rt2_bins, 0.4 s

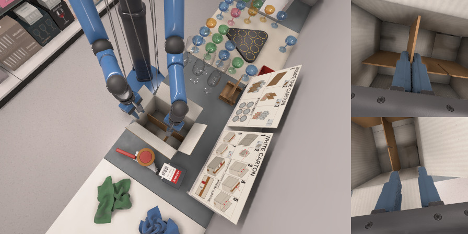R 610 -21 316, 21 22 -95, 73 -68 0, 30. L 697 127 207, 20 -18 -96, -68 -73 0, 6. Base. Camera 908 56 1105, -30 12 -94, 16 98 7

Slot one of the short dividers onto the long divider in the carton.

0 128 128 128 128 128 128 174 129 128 96 128 128 128 255 128 128 128
